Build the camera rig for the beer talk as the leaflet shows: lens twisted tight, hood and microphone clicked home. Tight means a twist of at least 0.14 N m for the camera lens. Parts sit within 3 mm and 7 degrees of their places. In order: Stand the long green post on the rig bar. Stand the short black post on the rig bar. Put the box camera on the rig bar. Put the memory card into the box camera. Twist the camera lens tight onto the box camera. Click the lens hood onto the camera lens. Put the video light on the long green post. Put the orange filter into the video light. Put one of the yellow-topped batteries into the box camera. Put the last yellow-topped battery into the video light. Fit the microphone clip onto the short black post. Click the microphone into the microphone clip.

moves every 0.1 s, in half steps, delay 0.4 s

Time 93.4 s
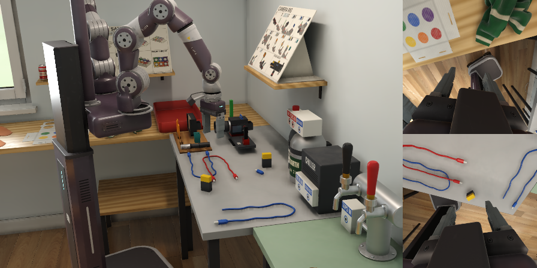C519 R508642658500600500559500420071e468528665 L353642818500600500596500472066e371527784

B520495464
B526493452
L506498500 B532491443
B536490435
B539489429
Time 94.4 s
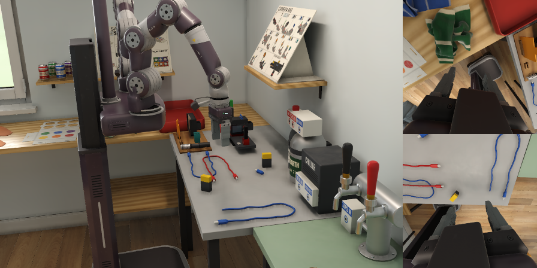C519 R514642631500600500532500405071e478528649 L415642831500600500583500444066e423527793

B536490435
B531492444
B525493454
B519495464
B513497476
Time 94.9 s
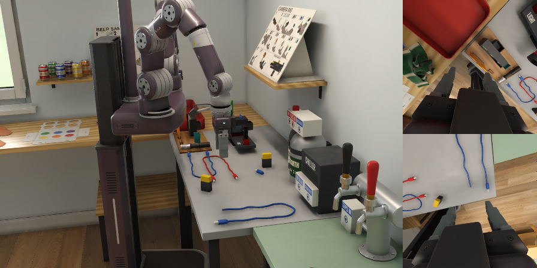C519 R512642604500600500503500400071e482528633 L476642823500600500563500422066e468527786

B506498489
hold
hold
hold
hold
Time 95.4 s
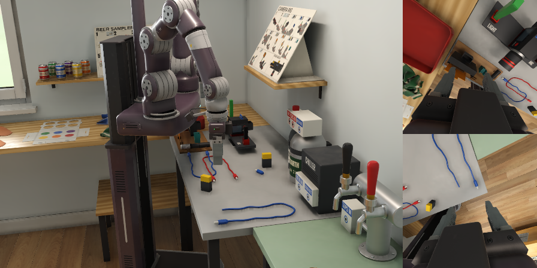C519 R509642595500600500493500400071e483528626 L495642817500600500555500417066e487527780

hold
L496506499500486500482
L489512500500470500500
L483520500500452500500
L480526500500440500500
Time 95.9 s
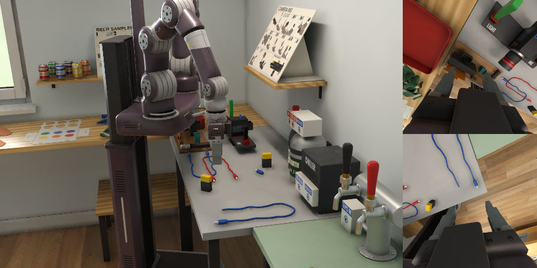C519 R509642595500600500493500400071e483528626 L494642817500600500555500417066e486527780

L480530500501434501500
L480530500501434501500
L479528498500434500500
L477528500500434500500
L480530500501434501500
